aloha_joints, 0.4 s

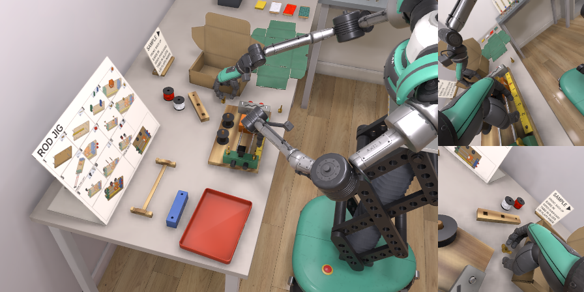R joints 46 25 -58 62 30 -47 37, 612 -170 37, -1 1 -100, 100 4 -1, 27, tips 15 26 124, 23 68 125, 6 68 125, -10 40 66, -22 39 59. L joints 48 36 -70 85 86 -54 -52, 435 48 67, -1 0 -100, -6 100 0, 15, tips 15 -26 124, 15 -68 126, 7 -44 74, -10 -40 65, -22 -39 59. Torso joints 378. Base. Camera 315 1056 1157, 17 -64 -75, -96 -27 1
[0.838, 0.623, -1.228, 1.486, 1.504, -0.942, -0.912, 0.16, 0.015, -0.026, 0.124, 0.015, -0.068, 0.126, 0.007, -0.044, 0.074, -0.010, -0.040, 0.065, -0.022, -0.039, 0.059, 0.802, 0.441, -1.012, 1.076, 0.522, -0.818, 0.646, 0.28, 0.015, 0.026, 0.124, 0.023, 0.068, 0.125, 0.006, 0.068, 0.125, -0.010, 0.040, 0.066, -0.022, 0.039, 0.059, 0.378, 0.000, 0.000, 0.000]

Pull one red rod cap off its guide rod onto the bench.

[0.834, 0.748, -1.193, 1.664, 1.370, -0.876, -0.495, 0.16, 0.015, -0.025, 0.124, 0.015, -0.068, 0.126, 0.006, -0.044, 0.075, -0.010, -0.040, 0.065, -0.022, -0.039, 0.059, 0.646, 0.646, -0.946, 1.487, 0.531, -0.898, 0.782, 0.29, 0.015, 0.025, 0.124, 0.023, 0.068, 0.125, 0.006, 0.068, 0.125, -0.010, 0.040, 0.066, -0.021, 0.039, 0.059, 0.378, 0.000, 0.000, 0.000]
